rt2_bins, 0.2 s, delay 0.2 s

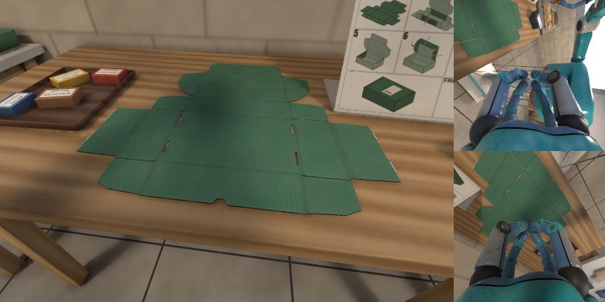R 482 2 1110, 0 0 -100, 0 100 0, 12, tips 0 -13 123, 12 0 123, 0 13 123, -12 0 123. L 344 339 1096, 3 -90 -44, 53 -36 77, 12, tips 0 12 124, 12 0 123, 0 -13 123, -13 0 124. Base. Head 7 42. Camera 160 10 1048, 74 9 -67, 12 -99 0

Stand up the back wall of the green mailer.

0 128 128 128 128 128 128 231 128 128 128 128 128 128 128 128 128 128 128 128 174 129 137 63 170 150 231 128 128 128 128 128 128 128 128 128 128 128 128 128 128 128 128 128
